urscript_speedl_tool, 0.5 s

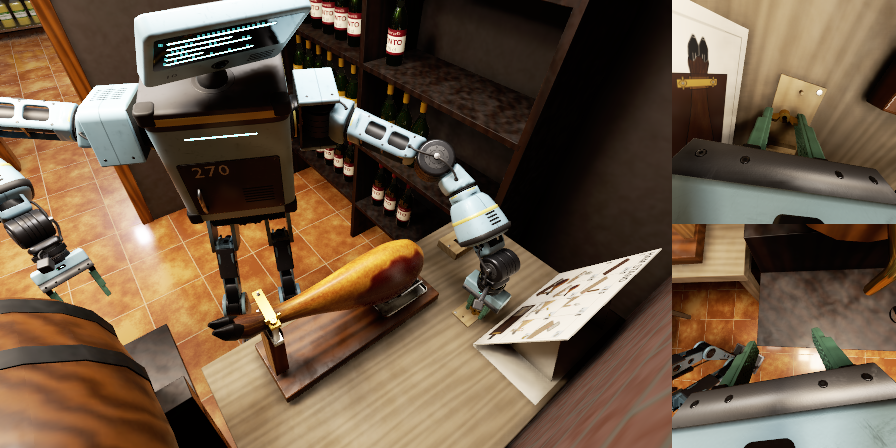R -594 767 504, 39 85 -35, -66 -1 -75, 75. L 412 922 584, -1 100 2, -64 -2 77, 32. Base. Camera 942, 1 70 71, 100 -1 0

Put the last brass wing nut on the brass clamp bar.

speedl(in_tool([0.000, 0.000, 0.000, 0.00, 0.00, 0.00]), a=5) # right
rq_move(81) # right
speedl(in_tool([0.089, 0.043, -0.171, 0.01, 0.01, -0.43]), a=5) # left
rq_move(255) # left
set_base([0.000, 0.000, 0.000])
